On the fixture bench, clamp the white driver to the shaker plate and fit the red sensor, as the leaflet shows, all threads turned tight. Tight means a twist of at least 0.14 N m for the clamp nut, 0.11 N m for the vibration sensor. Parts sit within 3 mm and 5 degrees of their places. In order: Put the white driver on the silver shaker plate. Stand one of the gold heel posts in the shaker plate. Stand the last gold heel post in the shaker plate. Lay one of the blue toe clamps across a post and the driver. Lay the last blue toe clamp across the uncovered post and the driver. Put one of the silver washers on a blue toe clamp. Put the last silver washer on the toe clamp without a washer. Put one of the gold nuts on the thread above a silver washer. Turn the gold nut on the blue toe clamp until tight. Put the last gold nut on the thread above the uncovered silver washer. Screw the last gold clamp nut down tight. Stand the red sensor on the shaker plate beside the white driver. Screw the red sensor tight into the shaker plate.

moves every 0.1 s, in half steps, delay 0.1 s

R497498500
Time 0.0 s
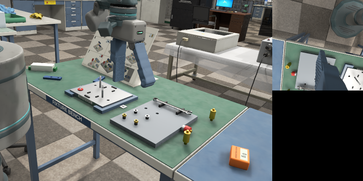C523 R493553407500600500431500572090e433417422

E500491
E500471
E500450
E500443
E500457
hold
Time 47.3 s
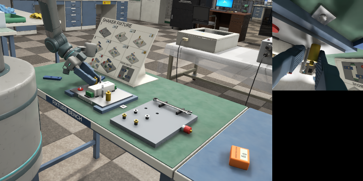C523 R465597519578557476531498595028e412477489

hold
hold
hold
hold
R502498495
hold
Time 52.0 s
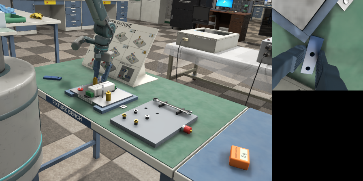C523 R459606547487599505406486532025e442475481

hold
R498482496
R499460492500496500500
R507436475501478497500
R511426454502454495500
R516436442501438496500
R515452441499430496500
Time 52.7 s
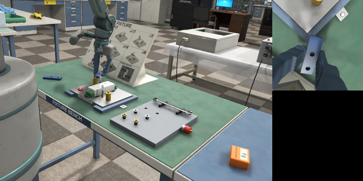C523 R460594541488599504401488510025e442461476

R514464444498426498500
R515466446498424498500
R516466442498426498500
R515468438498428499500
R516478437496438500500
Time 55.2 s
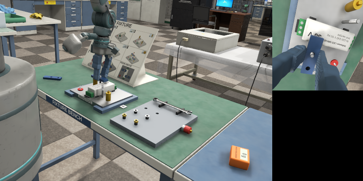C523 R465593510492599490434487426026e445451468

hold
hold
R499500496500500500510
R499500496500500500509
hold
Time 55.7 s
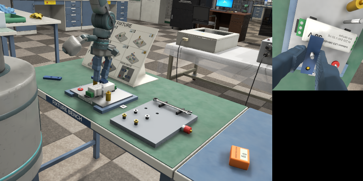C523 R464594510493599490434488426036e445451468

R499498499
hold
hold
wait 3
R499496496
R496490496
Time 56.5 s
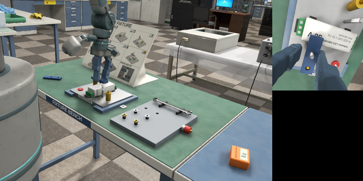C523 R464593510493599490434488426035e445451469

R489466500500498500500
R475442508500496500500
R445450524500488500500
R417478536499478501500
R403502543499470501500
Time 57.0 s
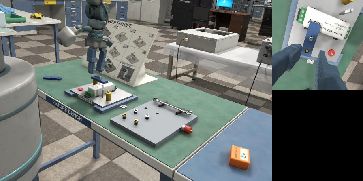C523 R451585516494599489443487419035e437445468

R404510544498468501500
R406512541501464502500
R407510540501464502500
R407510539501462502500
R407512541501464502500
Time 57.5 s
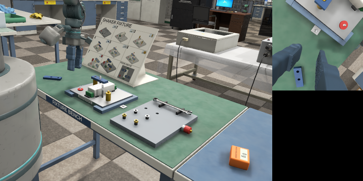C523 R426589527497599487472487405035e421450476

R405514543501466502500
R408516541501470502500
R422528533501476502500
R442538525500484502500
R467530512
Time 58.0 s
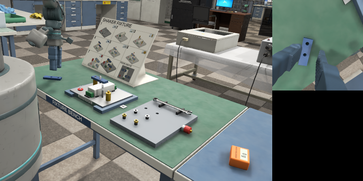C523 R408595536500599486493486401035e407460483

hold
hold
hold
R500518498
R498538500
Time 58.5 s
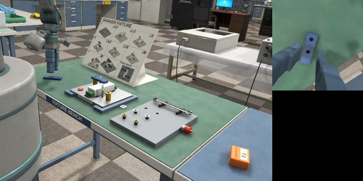C523 R406599536499599486494486401035e406462484

R498544500
R498534502
R500520500
R500510500
hold
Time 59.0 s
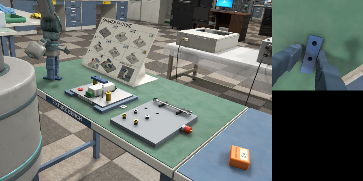C523 R406606538499599486494486401034e406468486

hold
hold
R500502498500500500482
hold
hold
hold
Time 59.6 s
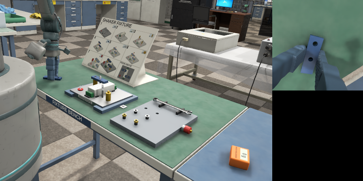C523 R406606538499599487494487401026e406469486

hold
hold
R501478496
R505458491
R525440474500504500500
R546438451500510500500
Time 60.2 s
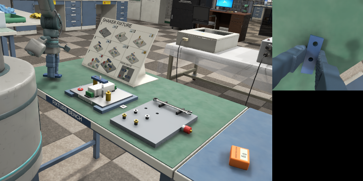C523 R409598534499599487492487401026e407463484

R565448434500518500500
R571464427500522500500
R572474424500524500500
R572476424500526500500
R571476423498530499500
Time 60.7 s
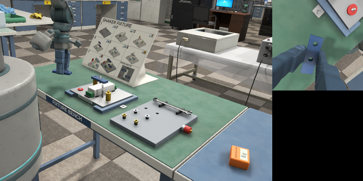C523 R427591516496599488471487405026e420448475

R573476424497530499500
R573476424499530498500
R574476424500530500500
R572476424499530498500
R574476426499528498500
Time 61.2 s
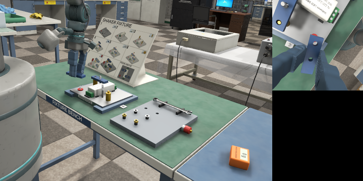C523 R445586499493599489449487415026e434438464

R572476425499524498500
R572480426500522500500
R562494434502518499500
R552508447500512497500
R529508469499506499500
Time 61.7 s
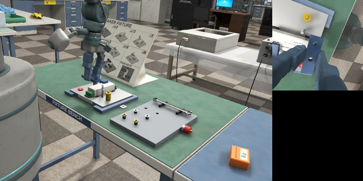C523 R463584481492599491434488426026e446434454

hold
R499496499
hold
R500498497
hold
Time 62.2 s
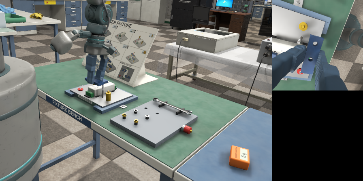C523 R463585480492599491434488426026e447434453

hold
R499498499
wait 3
R514500503
R530502507
R540504508
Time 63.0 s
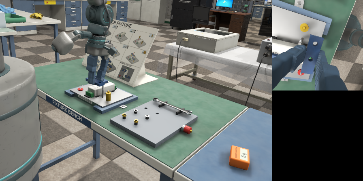C523 R466585481491599491433487426026e449436454

R535504506
R526502505
R517500503
R507502501
R501504499
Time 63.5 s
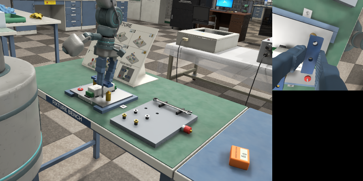C523 R472587483491599491434487426026e452438454

R499506499
R499508499
R499514499
R500520497
R500524497
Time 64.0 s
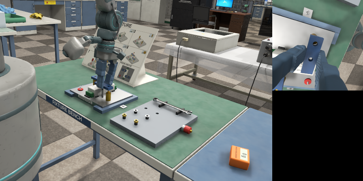C523 R472591483491599491434487426026e453441456

R500522497
R499512499
hold
R499502499
hold
R499502499500500500510
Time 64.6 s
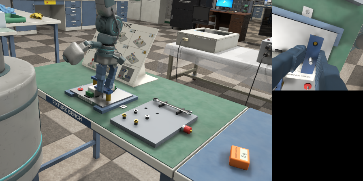C523 R472594483492599491434488426026e455443457

R499502499500500500508
hold
hold
hold
hold
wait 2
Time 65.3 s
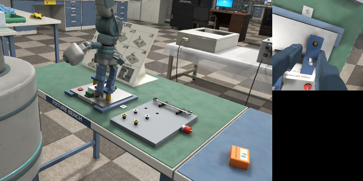C523 R472594483491599491434487426034e455444457

hold
R499496499
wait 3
R497496497
R497490494
R507464487
R522442480500502500487
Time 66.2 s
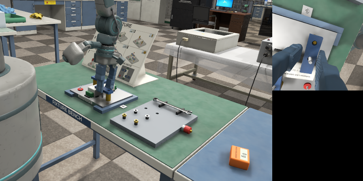C523 R472593483491599491434487426034e454441456

R549448461500508500500
R570474442499514501500
R584496430499520501500
R587504430500522500500
R585506430498524499500
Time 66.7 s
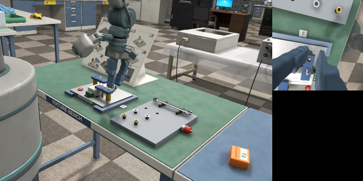C523 R490585468489599492425487436021e463438443

R583506432498524499500
R583508433498522499500
R582512435498520499500
R568526444498516499500
R551536456498510499500
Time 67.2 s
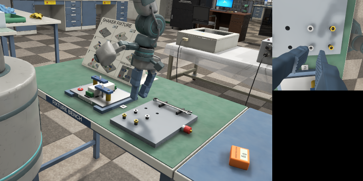C523 R509588453487599493414486450021e477443432

R526526477
R508508493
hold
R497498501501500498500
hold
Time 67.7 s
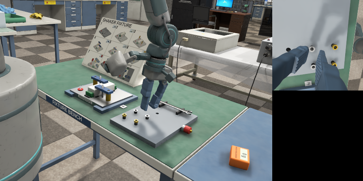C523 R515593449488599493413486453021e481447430

hold
hold
hold
R495496502
hold
hold
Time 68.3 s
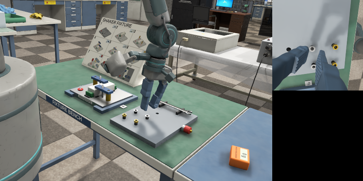C523 R514593449488599494413486453021e480447431

hold
R499528497
R500554496
R502554496
R503528499501500498500
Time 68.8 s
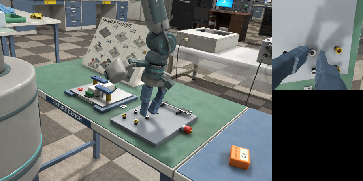C523 R515602449488599493413486453021e484453432

R500508500
hold
R497498501
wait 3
R500496500
hold
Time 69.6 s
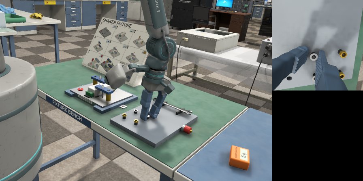C523 R515603449488599494413487453021e485454432

hold
R497498501
hold
hold
R498498499
hold
hold
R498498499500500500493
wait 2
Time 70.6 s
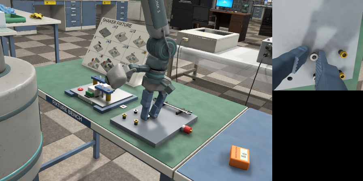C523 R516603449488599494413487453018e485454432

hold
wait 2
R497496501
R497492501
R498488499
R496482500
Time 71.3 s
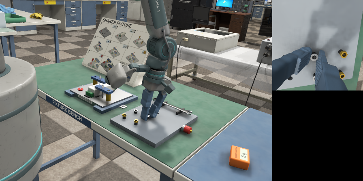C523 R516602449488599494413487453014e484453432

R486464507
R475446517500498500500
R456444535501492498500
R434458551500484500500
R424472561500480500500
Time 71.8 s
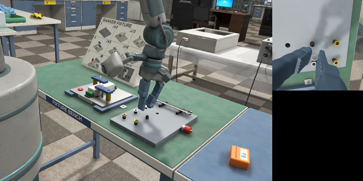C523 R507591455489599493416487448014e476444435

R423478561500478500500
R422480559502476501500
R423478558502476501500
R424480559502478501500
R425484558502480501500
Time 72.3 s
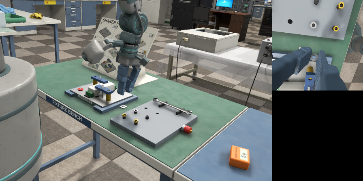C523 R488586471491599491428488432014e462438446

R434498551502486501500
R447510538500490503500
R470512521
hold
hold
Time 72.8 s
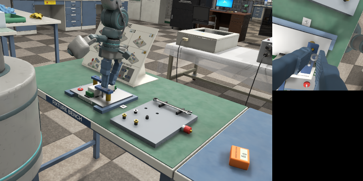C523 R476588480491599490434487426014e455439452

hold
R500496497501500499500
hold
R492500506
R480504520
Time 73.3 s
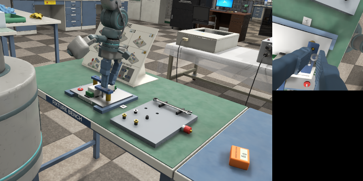C523 R476587480491599491434488426014e455439452

R473506527
R475504523
R483504511
R493506504
R499508499
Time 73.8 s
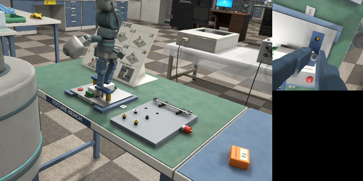C523 R471589485491599491434488426014e452441456

R500508497
R500506497
hold
R500502497
hold
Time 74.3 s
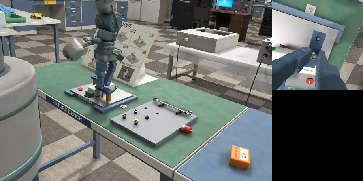C523 R471591485491599491434488426015e453442457

hold
hold
R500494497
R500490497
R501490496
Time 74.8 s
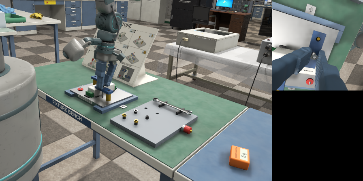C523 R472590485491599491434488426015e453441456

R503494494
hold
R500500497
R500502497
hold
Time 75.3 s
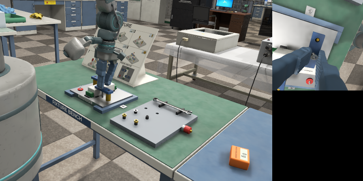C523 R472590485491599491434488426015e453441456

hold
R499498499
hold
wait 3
R500498497
R501498496
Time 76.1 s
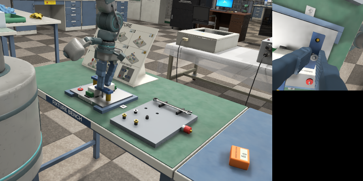C523 R472591485491599491434488426015e453441456

hold
hold
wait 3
R497496500
R496496501
R496498501
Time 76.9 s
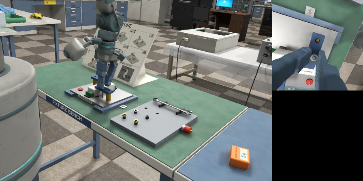C523 R472590485491599491434488426015e453441456

R499500499
hold
hold
R499498499
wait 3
R499498499
R499500499
R499502499
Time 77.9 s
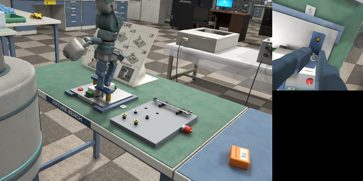C523 R472591485491599491434488426015e453442457

R499502499
hold
hold
R500500497500500500504
hold
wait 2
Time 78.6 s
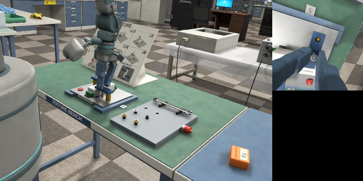C523 R472591485491599491434487426019e453442457

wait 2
R499500496
R499494493
R511478483500502500500
R529462470500506500503
R554466452500514500503
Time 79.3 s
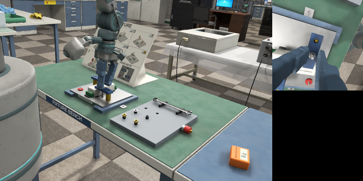C523 R474587482491599491433487427019e454439453

R572484439500522500503
R578500433500526500503
R578504432498528499500
R579506434498528499500
R576510435498526499500
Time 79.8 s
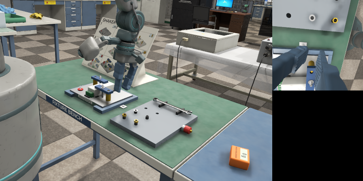C523 R496587464489599493417487446022e467439441

R563524444498520499500
R546534459498512499500
R524526478
hold
hold
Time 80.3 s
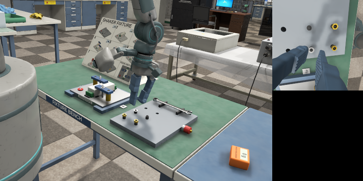C523 R505593457488599494413486453022e475445436

hold
hold
hold
R497498501
hold
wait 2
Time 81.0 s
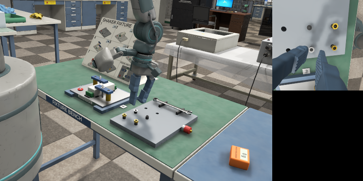C523 R505592457488599493413487453022e475445437

R497518501
R499540502
R499548502
R502536501
R500522500
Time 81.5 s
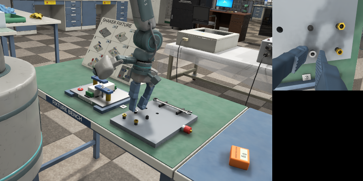C523 R505601458488599493413486453022e479451439

R500512500
hold
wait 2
R500498500
R502496501
hold
